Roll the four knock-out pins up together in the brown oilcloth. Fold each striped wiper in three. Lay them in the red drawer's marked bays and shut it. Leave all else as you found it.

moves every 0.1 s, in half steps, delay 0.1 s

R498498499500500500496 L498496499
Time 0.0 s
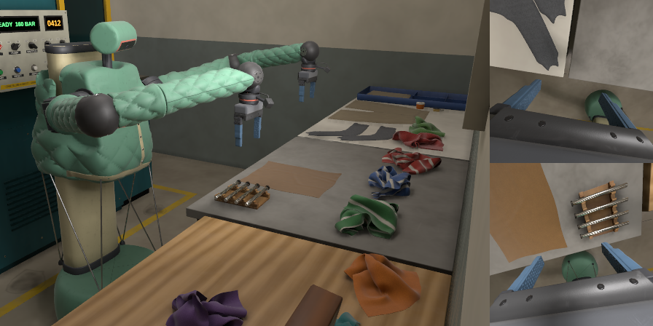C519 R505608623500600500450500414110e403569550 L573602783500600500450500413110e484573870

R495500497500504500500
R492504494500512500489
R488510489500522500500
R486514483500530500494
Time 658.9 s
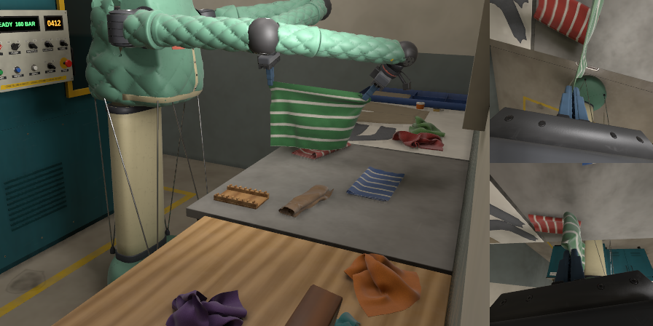C519 R613580682456579542456521413002e512521636 L528576725511597522456525413002e581499819

hold
hold
hold
R493504498501500498500 L493504496502500499500
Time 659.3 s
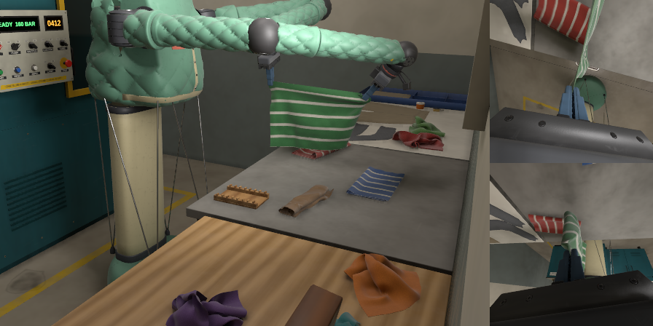C519 R613580682456579542456521413002e512521636 L528576725511597522456525413002e581499819

R490514495505500496500 L490512495505500496500
R488522487509500495500 L486522490509498495500
R485526484509500495500 L485526486511498495500
R483526480509500495500e498530499 L483526480513500494500
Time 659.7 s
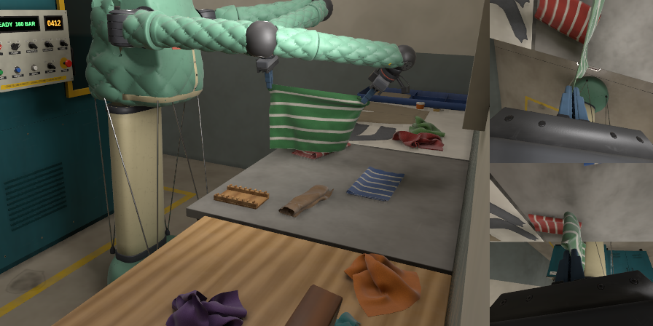C519 R612584680457578545457526414002e510524633 L526580723513596526457529414002e582500814

R485520479511500495500e498530499 L482520476511500495500
R484516476511502495500e496526495 L482518474511500495500
R484520476509500495500e498534499 L482520474511500495500
R484518476507500496500e498532501 L482520474509500495500
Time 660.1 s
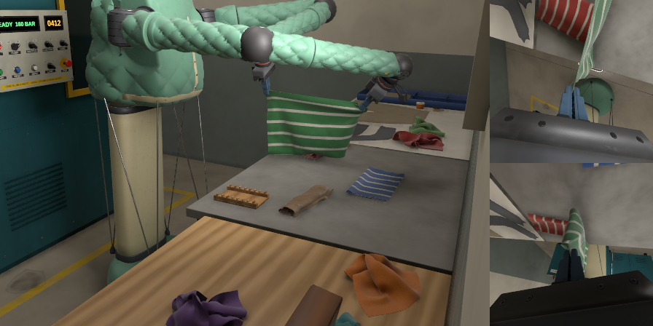C519 R609590675460576551458534416002e506528625 L523585718517592535459539417002e584501797

R485522479507500496500e501534504 L484522476507500496500
R488518474507502496500 L484520476505500496500
R486522475505500496500 L484522476506500498500
R485522478503500497500 L484522474506500498500
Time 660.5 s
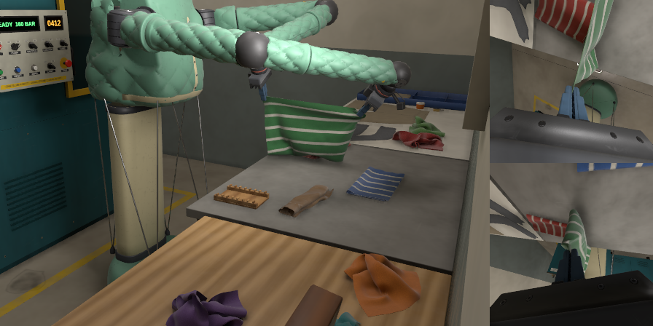C519 R607594671462575554458538418002e503531621 L521590713519590538460543419002e584503788

R485522478503500497500 L484524474505500496500
R486524475505500496500 L484524476505500496500e495516451
R486524475505500496500 L484524476505500496500
R484524476505500496500 L484524476506500498500
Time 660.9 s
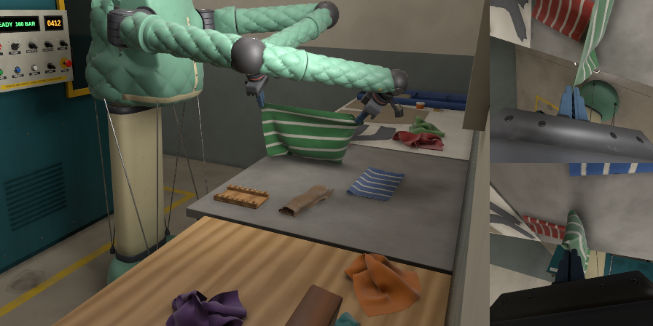C519 R604600666463574557460542419002e500536616 L518596708521588542461547421002e582507775

R485522478 L484524476506500498500
R488516483503500497500 L486518481
R493508490 L490510486501500498500
R494502495502502499500 L494502495
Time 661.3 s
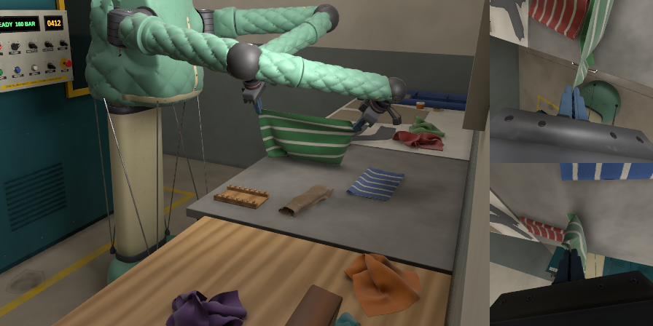C519 R602604662464573558461545420002e497539613 L516600703522587545461550422002e581510767

hold
hold
R498496501
hold
R496502495 L494502495
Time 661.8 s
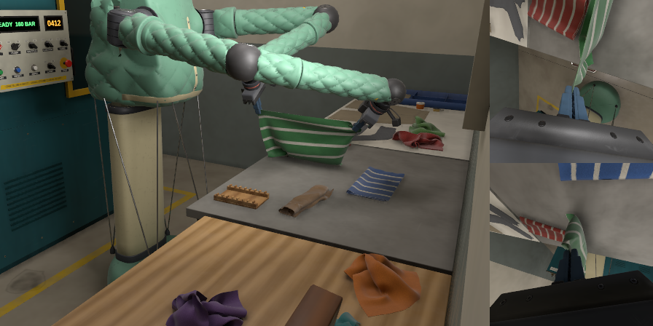C519 R602605662464573559460545420002e497539613 L516600704523587544461550422002e581510767

R493506492 L493508490502500499500
R489514485501500498500e511516515 L488516483
R485520478e508518512 L484522476502500499500
R484522474e505524511 L481526472502500499500
